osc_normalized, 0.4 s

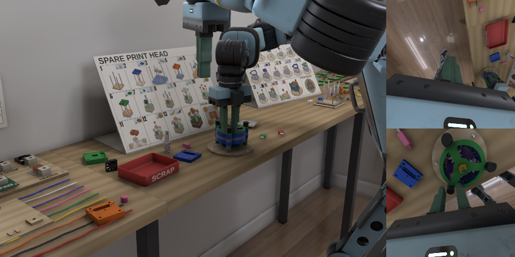R 416 13 80, 0 0 -100, -72 -69 0, 23. L 402 367 301, 0 0 -100, 56 -83 0, 0. Base. Camera 219 1102 429, 25 -92 -30, -96 -27 0

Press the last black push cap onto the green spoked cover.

[0.000, -0.001, 0.068, 0.006, 0.002, 0.000, 0.58, 0.000, 0.000, 0.000, 0.000, 0.000, 0.000, 1.00, 0.000, 0.000, 0.000]
